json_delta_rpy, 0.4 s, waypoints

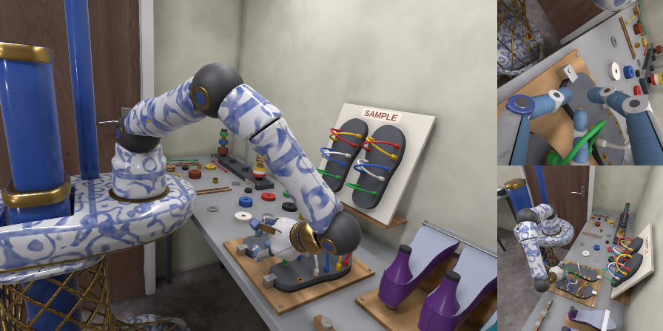R 296 -282 74, -3 83 -56, 86 31 41, 23, tips 0 -19 146, 16 9 146, -17 10 146. Base. Camera -59 -765 451, 50 82 -29, 86 -49 9

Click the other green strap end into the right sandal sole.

{"arm": {"position": {"x": 0.6, "y": -8.7, "z": 6.1}, "thumb": {"thumb_x": 0.0, "thumb_y": 0.1, "thumb_z": 0.0}, "index": {"index_x": 0.2, "index_y": 0.3, "index_z": -0.2}, "middle": {"middle_x": 1.1, "middle_y": -0.9, "middle_z": 0.1}}, "base": {"forward": 0.0, "left": -0.1, "turn_left": 0.0}}
